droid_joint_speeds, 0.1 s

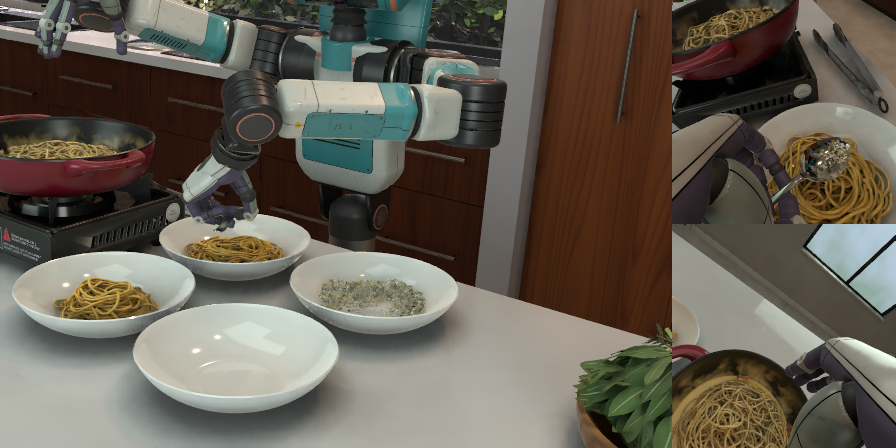R joints 114 37 -72 97 73 -104 65, 559 -131 306, 0 0 -100, 99 -17 0, 93, tips 15 -10 122, 21 103 119, 4 105 123, -13 105 119, -28 101 98. L joints 98 40 -90 78 124 -82 -33, 532 137 88, -39 8 -92, -21 96 17, 0, tips 18 -32 105, 20 -49 107, 6 -31 89, -8 -32 100, -18 -32 71. Torso joints 352. Camera 1413 921 490, -78 -53 -32, -58 81 5

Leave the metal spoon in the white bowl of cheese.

[-0.04, 0.01, -0.01, 0.01, -0.02, 0.03, 0.00, 0.00, 0.000, 0.000, 0.000, 0.000, 0.000, 0.000, 0.000, 0.000, 0.000, 0.000, 0.000, 0.000, 0.000, 0.000, 0.000, 0.01, 0.48, 0.13, 0.91, -0.63, 0.79, 0.02, 1.00, 0.000, 0.000, 0.000, 0.000, 0.000, 0.000, 0.000, 0.000, 0.000, 0.000, 0.000, 0.000, 0.000, 0.000, 0.000, 0.014]
